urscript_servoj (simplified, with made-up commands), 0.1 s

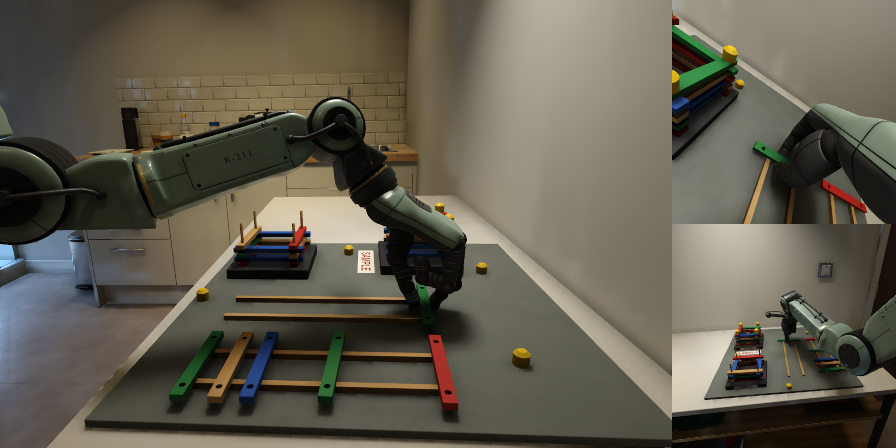R joints -18 27 77 -18 -72 30, 738 167 29, 0 0 -100, 98 -19 0, 0, tips 20 42 148, 22 70 150, 8 52 87, -13 48 76. Torso joints 690. Base. Camera 605 -366 284, 2 96 -26, 100 -3 -2
servoj([-0.3099, 0.4792, 1.3409, -0.3094, -1.2527, 0.5170])
rq_move(255)
set_thumb([0.020, 0.042, 0.148])
set_index([0.022, 0.070, 0.150])
set_middle([0.008, 0.052, 0.087])
set_ring([-0.013, 0.048, 0.076])
set_torso([0.690])
set_base([0.000, 0.000, 0.0000])

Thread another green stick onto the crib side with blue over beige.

set_thumb([0.021, 0.053, 0.144])
set_index([0.024, 0.059, 0.146])
set_middle([0.008, 0.052, 0.083])
set_ring([-0.013, 0.048, 0.073])
set_base([0.000, 0.000, 0.0003])
